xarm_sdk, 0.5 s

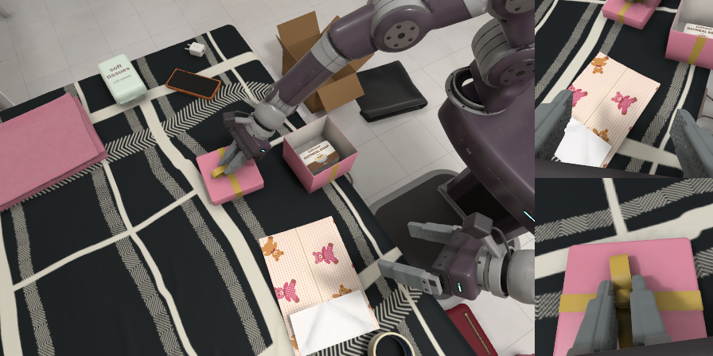R 568 -387 600, 70 3 -71, 3 -100 -1, 18. L 403 -4 773, 36 -64 -68, -93 -27 -24, 94. Camera 664 13 1330, -20 -39 -90, -88 48 -1
right.set_servo_cartesian([568.1, -387.1, 600.1, -179.5, -44.8, 1.3])
right.set_gripper_position(161)
left.set_servo_cartesian([402.7, -3.6, 773.0, -160.5, -44.1, -87.4])
left.set_gripper_position(850)

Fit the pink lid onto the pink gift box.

right.set_servo_cartesian([559.4, -383.8, 621.5, -179.3, -44.7, 1.6])
right.set_gripper_position(0)
left.set_servo_cartesian([402.8, -3.6, 772.9, -160.4, -44.1, -87.5])
